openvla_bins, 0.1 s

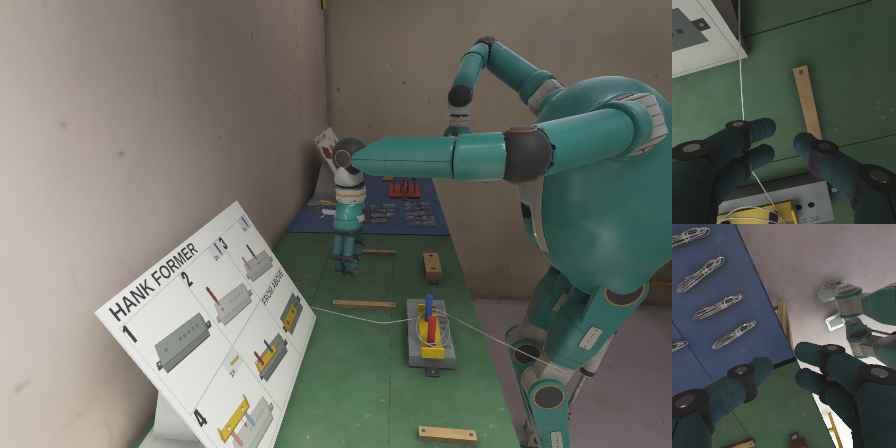R 389 -172 1365, 3 94 33, 88 13 -45, 16, tips 0 -17 145, 12 16 147, -12 16 147. L 32 90 883, 2 94 33, 43 -31 85, 13, tips 0 16 146, 12 -14 147, -12 -15 147. Base. Camera 494, -3 -94 -33

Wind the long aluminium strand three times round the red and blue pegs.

128 128 128 128 128 128 34 128 128 128 128 128 128 128 128 128 124 130 129 128 128 128 28 128 128 128 128 128 128 128 128 128 128 128 128
